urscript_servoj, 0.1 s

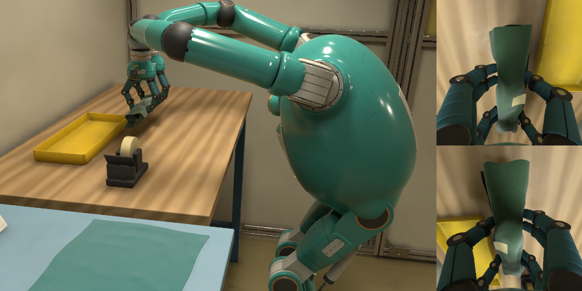R joints 131 43 -98 73 -66 82 53, 582 -62 954, 0 1 -100, -100 0 0, 39, tips 0 -29 145, 12 27 147, -12 27 146. L joints 127 40 -89 71 -72 87 56, 580 39 953, 1 1 -100, 100 -1 1, 39, tips 0 31 146, 12 -25 147, -12 -25 148. Torso joints 401. Base. Camera 97 1366 1364, 16 -92 -36, -98 -19 3
servoj([2.2873, 0.7567, -1.7039, 1.2792, -1.1451, 1.4259, 0.9312]) # right
rq_move(176) # right
set_thumb([0.000, -0.029, 0.145]) # right
set_index([0.012, 0.027, 0.147]) # right
set_middle([-0.012, 0.027, 0.146]) # right
servoj([2.2160, 0.6933, -1.5573, 1.2350, -1.2537, 1.5129, 0.9829]) # left
rq_move(177) # left
set_thumb([0.000, 0.031, 0.146]) # left
set_index([0.012, -0.025, 0.147]) # left
set_middle([-0.012, -0.025, 0.148]) # left
set_torso([0.401])
set_base([0.000, 0.000, 0.0000])

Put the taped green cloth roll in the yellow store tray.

servoj([2.2895, 0.7599, -1.7027, 1.2838, -1.1442, 1.4282, 0.9303]) # right
rq_move(206) # right
set_thumb([0.000, -0.003, 0.136]) # right
set_index([0.012, 0.006, 0.141]) # right
set_middle([-0.012, 0.007, 0.141]) # right
servoj([2.2181, 0.6948, -1.5570, 1.2377, -1.2539, 1.5143, 0.9886]) # left
rq_move(207) # left
set_thumb([0.000, 0.004, 0.136]) # left
set_index([0.012, -0.003, 0.140]) # left
set_middle([-0.012, -0.003, 0.140]) # left
set_base([0.002, 0.004, 0.0001])
